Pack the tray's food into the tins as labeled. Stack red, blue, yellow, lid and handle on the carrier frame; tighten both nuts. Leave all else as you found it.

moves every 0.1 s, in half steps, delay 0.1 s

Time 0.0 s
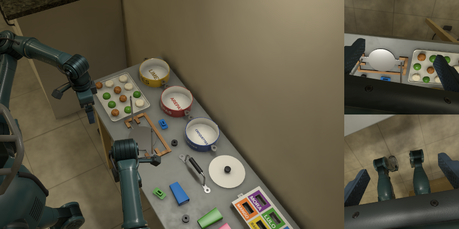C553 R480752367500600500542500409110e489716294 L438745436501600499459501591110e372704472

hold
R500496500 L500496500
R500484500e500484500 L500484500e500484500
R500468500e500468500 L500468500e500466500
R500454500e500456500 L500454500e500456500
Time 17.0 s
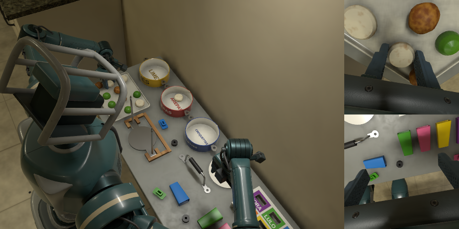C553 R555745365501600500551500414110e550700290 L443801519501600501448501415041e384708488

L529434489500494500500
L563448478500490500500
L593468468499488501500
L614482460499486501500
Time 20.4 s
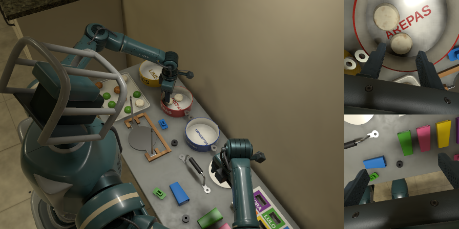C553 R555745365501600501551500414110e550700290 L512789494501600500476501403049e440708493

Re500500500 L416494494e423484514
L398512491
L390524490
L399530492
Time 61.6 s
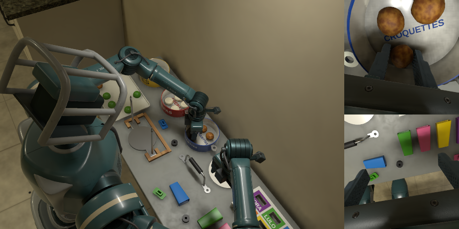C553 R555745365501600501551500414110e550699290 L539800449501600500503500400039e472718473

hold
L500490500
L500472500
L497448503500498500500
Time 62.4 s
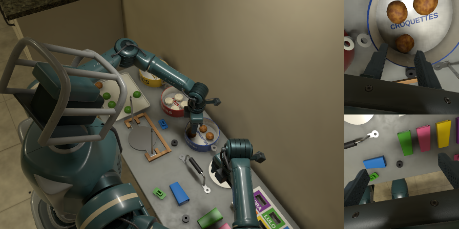C553 R555745365501600501551500414110e550699290 L537787451501600500507500400047e469711478

L402496560499474501500
L393504565500470500500e397486555
L390506565500470500500
L390504565499468501500
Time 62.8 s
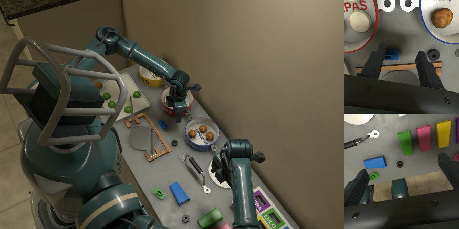C553 R555745365501600501551500414110e550699290 L518784463501600500525500403048e450707489

L391504566499468501500
L391504566501468501500
L390506565501468501500
L390506565499466501500e381498497
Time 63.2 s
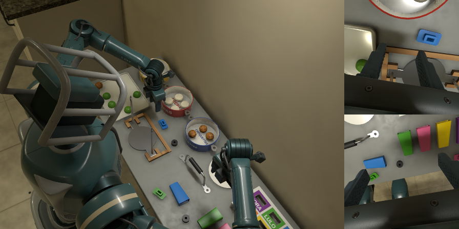C553 R555745365501600501551500414110e550699290 L495785477501600500547499412048e425707496

L390506565499466501500e382498488
L393504565501468501500e387500479
L390504565501468501500
L391504566500468500500
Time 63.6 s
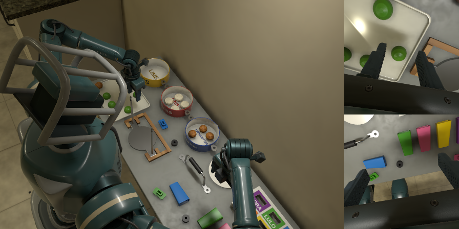C553 R555745365501600501551500414110e550699290 L471786491501600500567499426048e399707493

L391504566500470500500
L393504565500472500500
L393504565500472503500
L405510557500474503500
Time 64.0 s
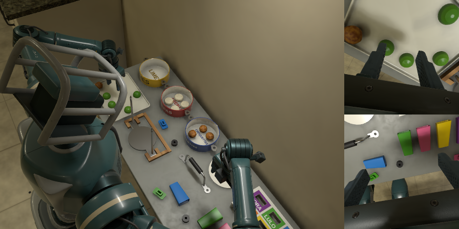C553 R555745365501600501551500414110e550699290 L448787505501600500582499443048e378708484

L426522543500478500500e466504472
L452530529500486500500e482504487
L475532515e499502499
L489526506501498501500e506504503
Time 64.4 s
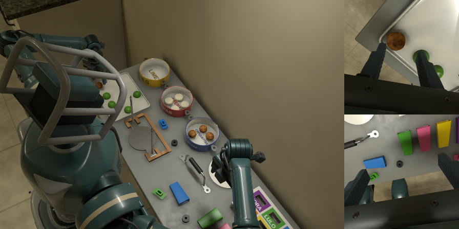C553 R555745365501600501551500414110e550699290 L432791515501600500590499456048e371708479

L497512503e503502503
hold
hold
L501500499
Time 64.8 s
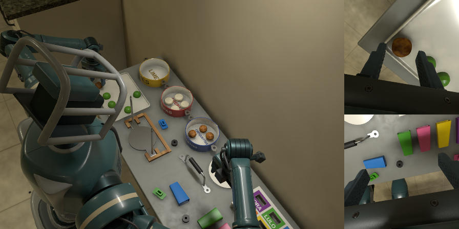C553 R555745365501600501551500414110e550699290 L430794516500600501590500457048e371708479

L501504499
L500508500
L501510501
L500512500
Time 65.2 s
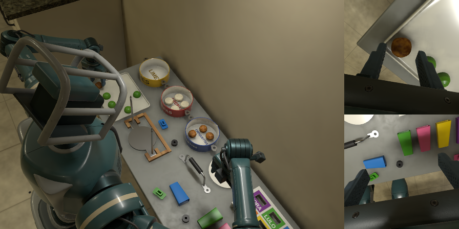C553 R555745365501600501551500414110e550699290 L430795515500600501590500457048e371708479

L500512500
L500512500
L500512500
L500512500
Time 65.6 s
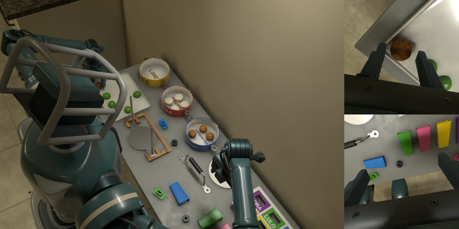C553 R555745365501600501551500414110e550699290 L430798516501600501590500457048e372708480

L500510500
L500510500
L500510500
hold
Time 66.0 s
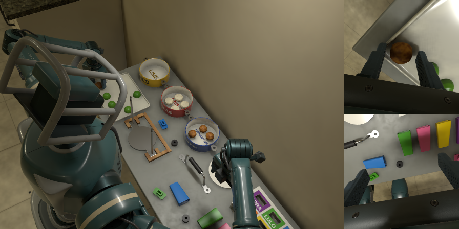C553 R555745365501600501551500414110e550699290 L430800516500600501590500457048e373708481

hold
L500498500500500500497
L500500500500500500496
L500500500
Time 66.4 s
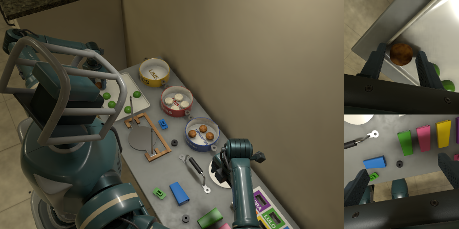C553 R555745365501600501551500414110e550699290 L430801516500600501590500457048e374708481

L500500500500500500497
hold
L500500500500500500497
hold
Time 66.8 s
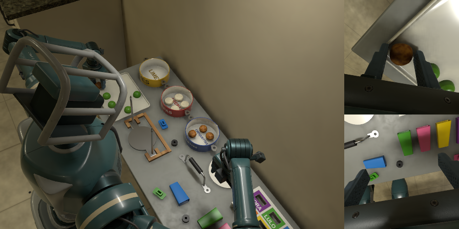C553 R555745365501600501551500414110e550699290 L430801516500600501590500457041e374708481

L500500500500500500497
hold
L500500500500500500497
hold
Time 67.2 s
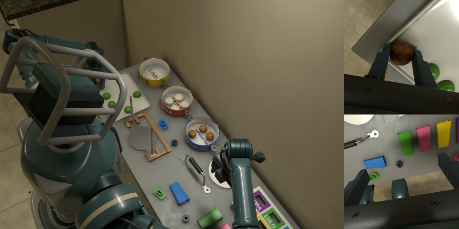C553 R555745365501600501551500414110e550699290 L430801516500600501590500457035e374708481

hold
L500500500500500500497
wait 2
L500480500
L504460498
